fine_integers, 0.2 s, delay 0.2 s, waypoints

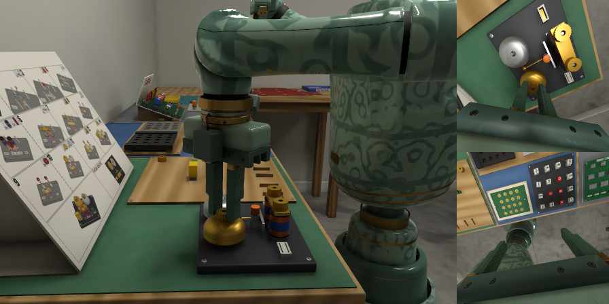R 332 -245 302, 0 0 -100, 0 -100 0, 110. L 465 436 59, 0 0 -100, -74 67 0, 21. Base. Camera 488 893 266, -6 -96 -27, -100 6 1
33152,-24471,30221,-31415,6,15,11000,46478,43605,5914,-12775,28677,30,2071,0,0,0

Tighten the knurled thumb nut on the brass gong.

33132,-24472,30229,-31414,4,9,11000,46528,43660,5937,-11767,29117,30,0,-10,20,2
